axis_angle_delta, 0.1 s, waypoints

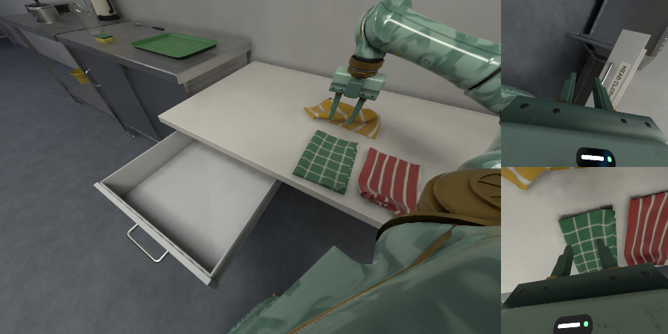R 410 -512 911, -3 -1 -100, -92 -39 3, 44. L 379 338 703, 62 -57 -54, 40 -37 84, 32. Base. Head -35 50. Camera 211 -44 1194, 53 -37 -77, -57 -82 0

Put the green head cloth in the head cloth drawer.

right position: 1.1 5.6 -2.6; rotation: 0.59 -0.76 -0.26 1.0
left position: 0.0 0.0 0.0; rotation: -0.01 0.03 1.00 0.6
base: 0.0 0.0 0.1
head: 0.2 0.0
